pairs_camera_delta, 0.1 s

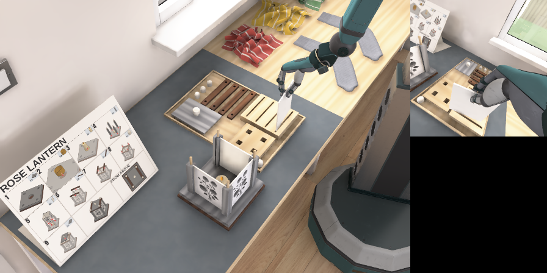R 262 -142 1421, -18 82 55, -82 -43 39, 0, tips 15 39 125, 24 54 126, 7 55 126. Base. Camera 1197, -1 -64 -77

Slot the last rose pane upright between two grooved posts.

position x=-21 y=-6 z=-48 rotation rx=+0.0 ry=-2.2 rz=-2.7 grip=-1 thumb thumb_x=+1 thumb_y=+6 thumb_z=-2 index index_x=-1 index_y=-4 index_z=-1 middle middle_x=+0 middle_y=-3 middle_z=-2 | base forward=+0 left=+0 turn_left=+0.0
